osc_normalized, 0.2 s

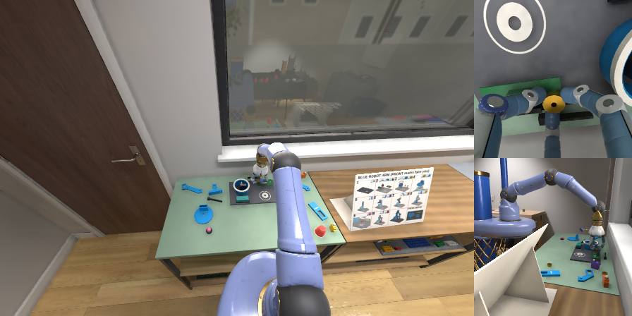R 664 -42 850, 2 2 -100, 62 78 3, 20, tips 0 -17 146, 15 9 146, -16 8 147. Base. Camera 24 145 1624, 75 -6 -66, -8 -100 0

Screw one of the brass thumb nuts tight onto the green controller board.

[0.003, 0.001, 0.020, 0.000, 0.000, 0.000, 0.93, 0.000, 0.000, 0.000, 0.000, 0.000, 0.000, 0.000, 0.000, 0.000, 0.000, 0.000, 0.000]
